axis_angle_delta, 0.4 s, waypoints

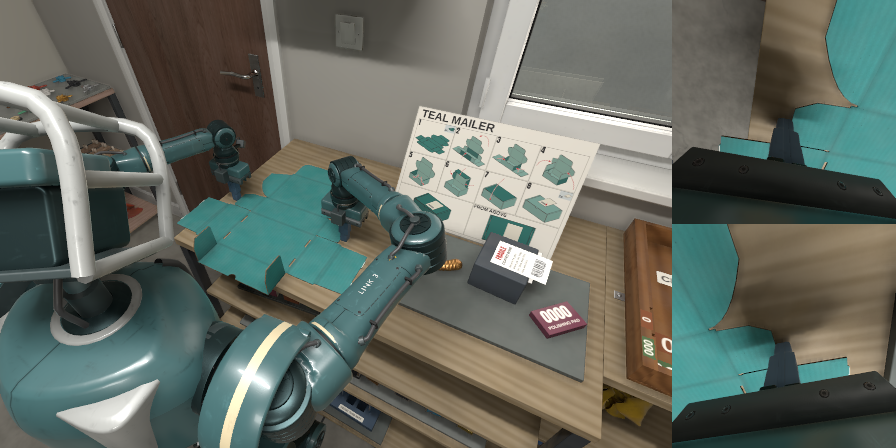R 545 -116 12, 0 0 -100, -10 -99 0, 0. L 582 254 12, -1 0 -100, -10 -100 0, 0. Base. Camera -87 -375 701, 66 30 -69, 39 -92 -2

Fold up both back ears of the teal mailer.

right position: 0.2 0.7 1.4; rotation: 0.41 0.01 -0.91 0.7
left position: 0.0 -0.5 -0.1; rotation: -0.66 -0.11 -0.74 0.8
base: 0.0 0.0 0.0
